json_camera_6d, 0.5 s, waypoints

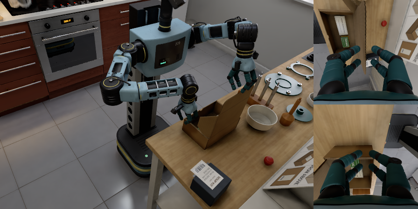R 143 65 1109, 6 65 75, -61 -57 55, 14, tips 19 -15 131, 19 15 131, -19 15 131, -19 -15 131. L 350 -73 965, 9 86 51, 61 36 -70, 24, tips 19 20 131, 19 -20 131, -19 -20 131, -19 20 131. Base. Camera 906, 8 -73 -67
{"right": {"position": [0.143, 0.065, 1.109], "rotation": [-0.787, 0.497, -0.367, -0.614, -0.570, 0.545], "gripper": 0.014, "thumb": [0.019, -0.015, 0.131], "index": [0.019, 0.015, 0.131], "middle": [-0.019, 0.015, 0.131], "ring": [-0.019, -0.015, 0.131]}, "left": {"position": [0.350, -0.073, 0.965], "rotation": [0.784, -0.376, 0.494, 0.615, 0.356, -0.704], "gripper": 0.024, "thumb": [0.019, 0.020, 0.131], "index": [0.019, -0.020, 0.131], "middle": [-0.019, -0.020, 0.131], "ring": [-0.019, 0.020, 0.131]}, "base": [0.000, 0.000, 0.000]}

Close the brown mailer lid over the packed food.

{"right": {"position": [0.144, 0.082, 1.124], "rotation": [-0.782, 0.498, -0.376, -0.621, -0.564, 0.544], "gripper": 0.014, "thumb": [0.019, -0.015, 0.131], "index": [0.019, 0.015, 0.131], "middle": [-0.019, 0.015, 0.131], "ring": [-0.019, -0.015, 0.131]}, "left": {"position": [0.350, -0.054, 0.988], "rotation": [0.784, -0.374, 0.496, 0.609, 0.301, -0.734], "gripper": 0.013, "thumb": [0.019, 0.013, 0.131], "index": [0.019, -0.014, 0.131], "middle": [-0.019, -0.013, 0.131], "ring": [-0.019, 0.013, 0.131]}, "base": [0.000, 0.000, 0.000]}
